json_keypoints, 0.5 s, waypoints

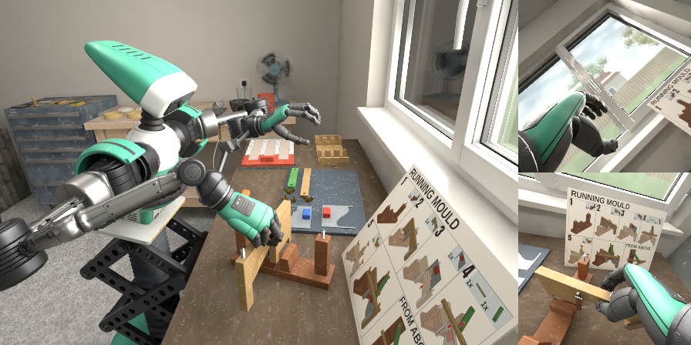R 461 -292 1008, 8 37 -92, 96 -26 -2, 12, tips 15 32 124, 24 59 125, 7 59 125, -10 43 56, -22 42 51. L 541 1 1154, 90 -3 -43, -41 21 -89, 54, tips 15 -12 125, 21 -81 125, 4 -81 125, -13 -81 121, -28 -84 109. Base. Camera 583 -863 1413, -20 89 -40, 98 19 -6
{"right": {"points": [451.2, -337.3, 1118.6, 445.8, -288.1, 1008.1, 477.0, -296.6, 1007.5], "thumb": [14.7, 31.8, 124.1], "index": [23.7, 59.0, 125.3], "middle": [6.7, 59.4, 125.3], "ring": [-10.1, 42.9, 55.6], "little": [-21.9, 41.9, 50.8]}, "left": {"points": [432.9, 5.4, 1204.8, 526.2, 9.2, 1120.8, 556.6, -6.3, 1186.4], "thumb": [15.1, -11.9, 124.6], "index": [20.7, -80.8, 125.4], "middle": [4.1, -80.9, 125.0], "ring": [-13.0, -81.2, 121.3], "little": [-27.8, -83.9, 109.3]}, "base": [0.0, 0.0, 0.000]}

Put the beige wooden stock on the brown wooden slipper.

{"right": {"points": [450.4, -338.6, 1089.1, 450.8, -289.5, 979.1, 470.6, -294.8, 978.7], "thumb": [17.5, 57.7, 114.2], "index": [21.7, 47.6, 121.1], "middle": [5.8, 48.2, 120.1], "ring": [-10.6, 42.4, 55.9], "little": [-21.5, 41.9, 50.8]}, "left": {"points": [432.8, 5.5, 1204.8, 526.1, 9.3, 1120.8, 556.5, -6.2, 1186.5], "thumb": [15.1, -12.1, 124.6], "index": [20.7, -80.8, 125.3], "middle": [4.1, -81.0, 125.0], "ring": [-13.0, -81.4, 121.3], "little": [-27.6, -83.4, 109.2]}, "base": [0.2, 0.0, 0.000]}
